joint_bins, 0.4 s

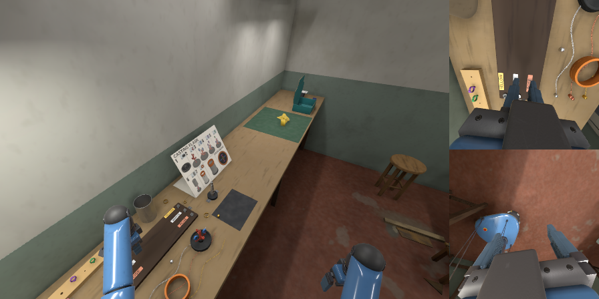R joints 33 -1 111 0 -110 -33, 368 -402 121, 0 0 -100, 0 -100 0, 94. L joints 21 14 93 0 -107 -59, 487 373 126, 0 0 -100, -61 -79 0, 22. Torso joints 830. Base. Camera 118 1 911, 80 1 -60, 2 -100 0

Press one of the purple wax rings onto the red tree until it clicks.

128 128 128 128 128 128 255 171 138 114 128 131 99 60 128 128 128 128
